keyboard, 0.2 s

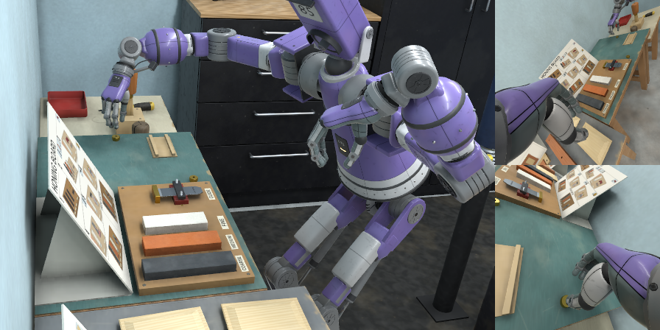R -327 763 1722, 0 100 -1, -30 -1 -95, 38, tips 15 21 125, 24 73 125, 7 74 126, -10 40 66. L 211 494 1024, 0 100 0, 95 0 -30, 30, tips 15 -24 124, 21 -69 126, 4 -69 125, -12 -70 122. Base. Camera 834, 4 45 89, 100 -9 0

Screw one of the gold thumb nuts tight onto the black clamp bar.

R> a5 f21 w7 q2
